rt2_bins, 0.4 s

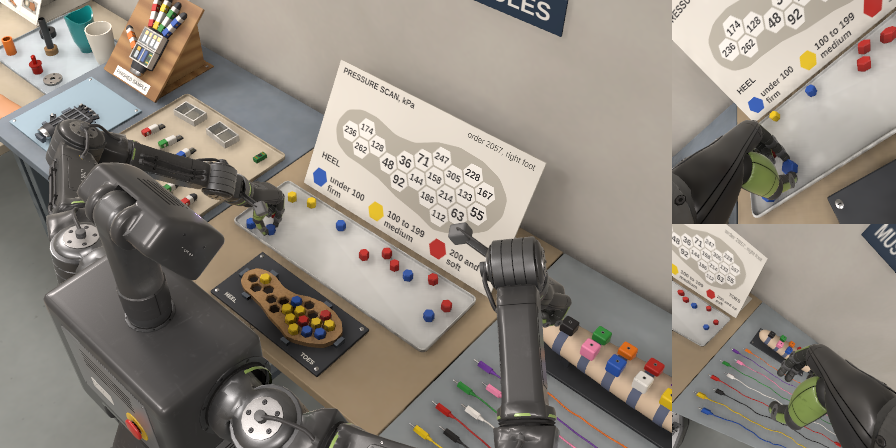R 423 -331 359, -18 3 -98, 98 -2 -18, 38, tips 15 21 124, 24 73 125, 6 73 125, -10 40 66, -21 39 59. L 516 363 27, -1 0 -100, -100 0 1, 8, tips 15 -29 125, 15 -60 126, 6 -43 73, -10 -40 65, -22 -40 59. Base. Camera -285 -708 1373, 48 51 -71, 70 -71 -4

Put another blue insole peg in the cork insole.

0 128 128 128 128 128 128 155 128 128 128 128 128 128 128 128 128 128 128 128 128 128 128 128 127 140 128 128 128 255 128 128 128 129 127 129 128 128 126 128 128 126 129 128 127 128 128 128
